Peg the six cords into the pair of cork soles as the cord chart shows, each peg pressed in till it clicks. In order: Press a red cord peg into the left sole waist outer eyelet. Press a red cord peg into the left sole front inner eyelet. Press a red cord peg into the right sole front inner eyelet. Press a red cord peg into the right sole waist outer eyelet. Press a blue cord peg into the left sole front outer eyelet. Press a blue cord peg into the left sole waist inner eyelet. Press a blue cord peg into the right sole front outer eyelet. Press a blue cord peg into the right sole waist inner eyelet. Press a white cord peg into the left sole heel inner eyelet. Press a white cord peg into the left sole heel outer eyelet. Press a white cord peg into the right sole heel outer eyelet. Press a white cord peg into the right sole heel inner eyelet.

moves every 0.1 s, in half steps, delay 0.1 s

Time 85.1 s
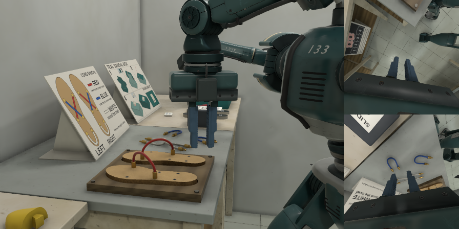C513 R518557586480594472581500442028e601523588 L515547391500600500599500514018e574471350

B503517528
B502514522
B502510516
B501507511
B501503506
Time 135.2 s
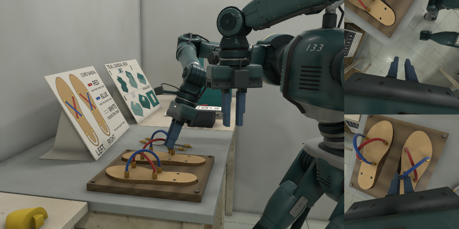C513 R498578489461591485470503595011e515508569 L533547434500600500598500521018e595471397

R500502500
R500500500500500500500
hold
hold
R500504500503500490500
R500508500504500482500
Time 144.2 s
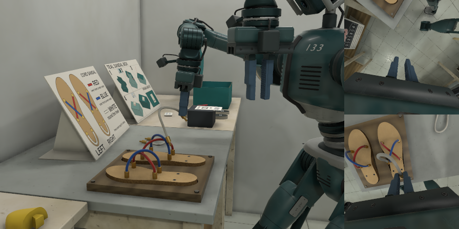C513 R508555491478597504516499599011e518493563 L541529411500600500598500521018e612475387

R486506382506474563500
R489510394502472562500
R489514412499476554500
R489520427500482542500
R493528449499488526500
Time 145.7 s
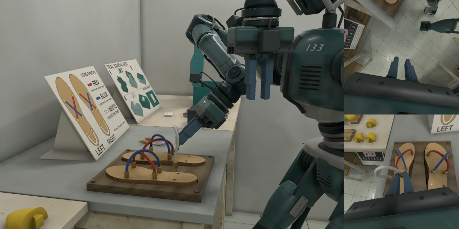C513 R505564461430571495493500600011e524494529 L541529411500600500598500521018e612475387

hold
hold
hold
hold
hold
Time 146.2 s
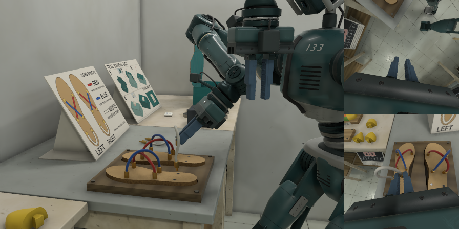C513 R505564461430571495493500600011e524494529 L541529411500600500598500521018e612475387

hold
R500502498
R501504494
R503504492
R503506494
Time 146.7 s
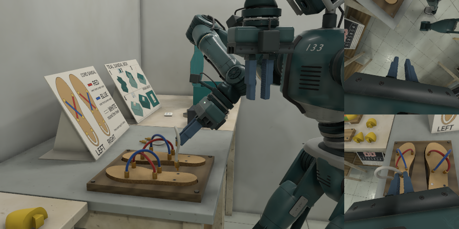C513 R505565460430571495493500600011e525495529 L541529411500600500598500521018e612475387

R502512496
R500520498
R500532500
R500540500
R500544500
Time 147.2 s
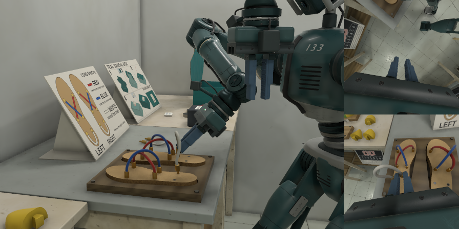C513 R505571459429571495493500600011e524499526 L541529411500600500598500521018e612475387

R500540500
R500530500
R500520500
hold
hold
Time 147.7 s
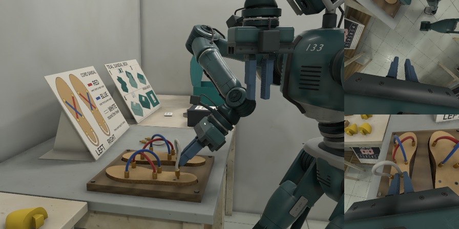C513 R505578459430571495493500600011e524503525 L541529411500600500598500521018e612475387

hold
hold
R500500500
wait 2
R501504508
R501508512
R499510510
R500510504
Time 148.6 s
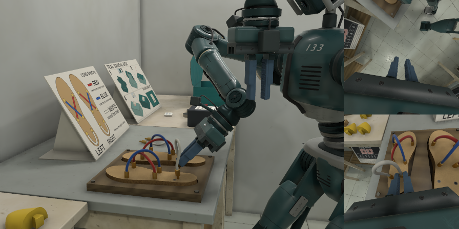C513 R505579461430571495493500600011e523503526 L541529411500600500598500521018e612475387

R500510502
R500510500
R500512500
R500510498
R500506500
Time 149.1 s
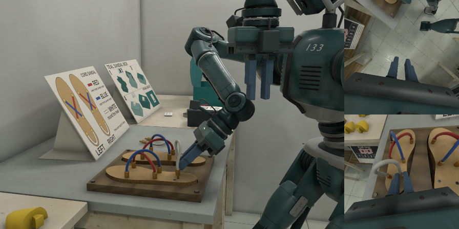C513 R505582461429571495493500600011e523505525 L541529411500600500598500521018e612475387

hold
R500504500
hold
R500506500
R500510500
R500516500500500498500
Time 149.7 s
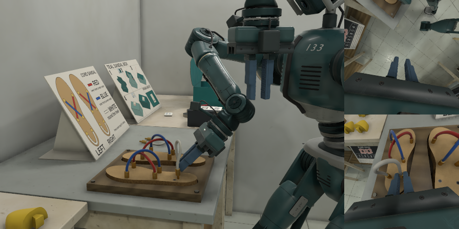C513 R505582461429570495493500600011e523505525 L541529411500600500598500521018e612475387

R500522500500500496500
R502526500
R502530500501500494500
R502530500501500492500
R502530500
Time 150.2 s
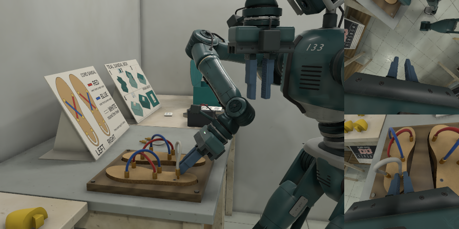C513 R505585461429570495493500600011e523507524 L541528411500600500598500521018e612475387

hold
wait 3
R502518500
R502512500
R502506500
R502502500501498494510
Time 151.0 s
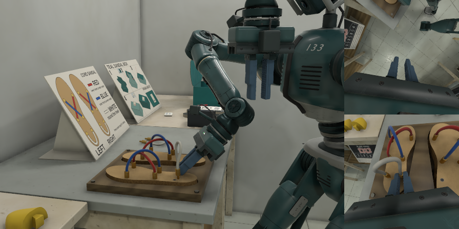C513 R505585461430571495493500600011e523507525 L541529411500600500598500521018e612476387

R502502500500498496507
R502502500500500498500
hold
R502500500500500498500
R510496501501498494500
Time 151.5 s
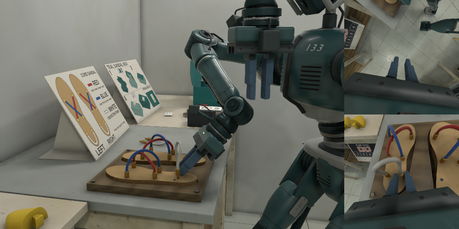C513 R505585461432573495493500600018e523506525 L541529411500600500598500521018e612475387

R518488498501498488505
R523478488502500478500
R524474476503500468500
R512478465502498464500
R498486462501498466500
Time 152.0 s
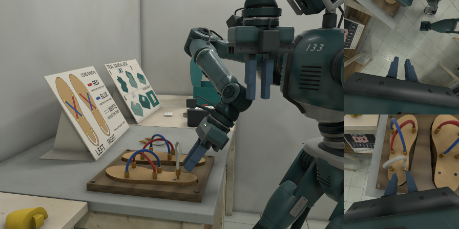C513 R510580457449586496492500600023e522505527 L541529411500600500598500521018e612475387

R491496471503498474500
R492502483502498482500
R495502493499500492500
hold
R500500500500500500500
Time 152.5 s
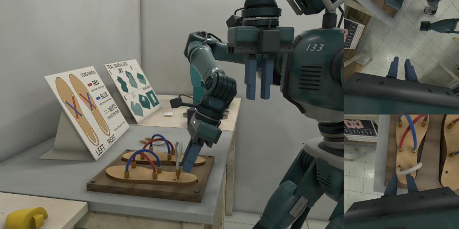C513 R509579453462592496491500600023e522507526 L541529411500600500598500521018e612475387

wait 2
R488506501
R478510500500502498500
R474512499
R478510498500502498500
hold
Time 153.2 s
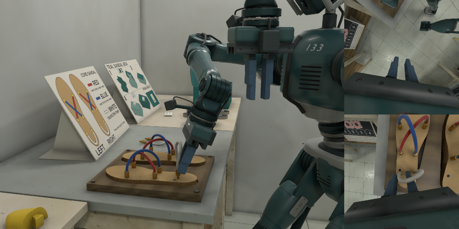C513 R504581453463593497492500600023e522510526 L541529411500600500598500521018e612475387

hold
R500500500
R498500500500500500477
hold
R500500500
